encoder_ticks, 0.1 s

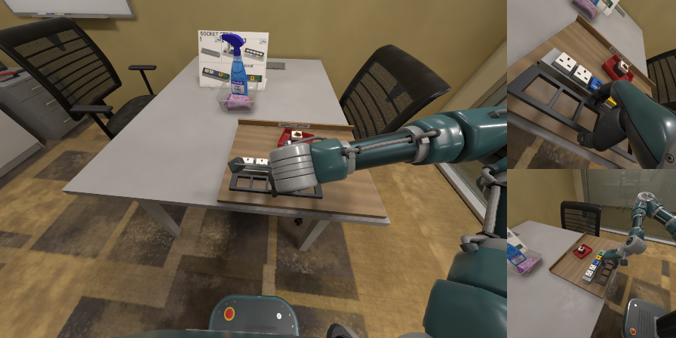R joints 109 40 -108 137 59 -84 106, 423 -52 82, 0 0 -100, 100 -8 0, 54, tips 15 14 125, 23 82 126, 6 82 125, -10 40 60, -21 39 55. Torso joints 524. Camera 130 0 491, 65 2 -76, 4 -100 0
3287,2498,815,3611,2717,1093,3258,54,15,14,125,23,82,126,6,82,125,-10,40,60,-21,39,55,524

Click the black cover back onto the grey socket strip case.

3301,2508,828,3532,2753,1130,3169,39,15,25,123,23,76,125,6,75,124,-10,40,59,-21,39,54,524
